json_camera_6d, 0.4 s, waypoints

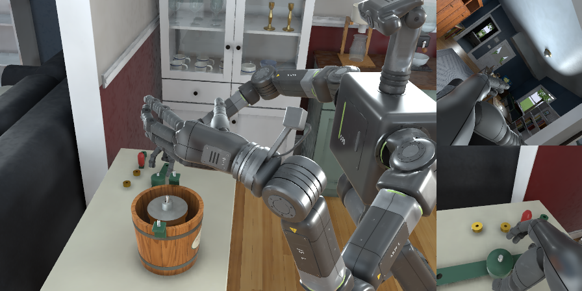R -223 89 1633, -34 93 13, -75 -35 56, 74, tips 15 2 124, 24 91 125, 6 91 125, -10 40 66, -22 39 59. L -52 -66 679, -33 -61 72, 93 -5 37, 96, tips 15 12 123, 21 -106 124, 4 -106 125, -13 -107 122, -28 -104 102. Base. Camera 964, 4 -87 -50
{"right": {"position": [-0.223, 0.089, 1.633], "rotation": [-0.568, -0.088, -0.818, -0.751, -0.351, 0.560], "gripper": 0.074, "thumb": [0.015, 0.002, 0.124], "index": [0.024, 0.091, 0.125], "middle": [0.006, 0.091, 0.125], "ring": [-0.010, 0.040, 0.066], "little": [-0.022, 0.039, 0.059]}, "left": {"position": [-0.052, -0.066, 0.679], "rotation": [0.191, -0.788, -0.585, 0.926, -0.053, 0.374], "gripper": 0.096, "thumb": [0.015, 0.012, 0.123], "index": [0.021, -0.106, 0.124], "middle": [0.004, -0.106, 0.125], "ring": [-0.013, -0.107, 0.122], "little": [-0.028, -0.104, 0.102]}, "base": [0.000, 0.000, 0.000]}

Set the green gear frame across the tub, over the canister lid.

{"right": {"position": [-0.230, 0.125, 1.646], "rotation": [-0.568, -0.075, -0.820, -0.755, -0.349, 0.555], "gripper": 0.074, "thumb": [0.015, 0.002, 0.124], "index": [0.024, 0.091, 0.125], "middle": [0.006, 0.091, 0.125], "ring": [-0.010, 0.040, 0.066], "little": [-0.021, 0.039, 0.059]}, "left": {"position": [-0.053, -0.066, 0.679], "rotation": [0.191, -0.788, -0.585, 0.926, -0.053, 0.374], "gripper": 0.096, "thumb": [0.015, 0.012, 0.123], "index": [0.021, -0.106, 0.124], "middle": [0.004, -0.106, 0.125], "ring": [-0.013, -0.107, 0.122], "little": [-0.028, -0.104, 0.102]}, "base": [0.000, 0.000, 0.000]}
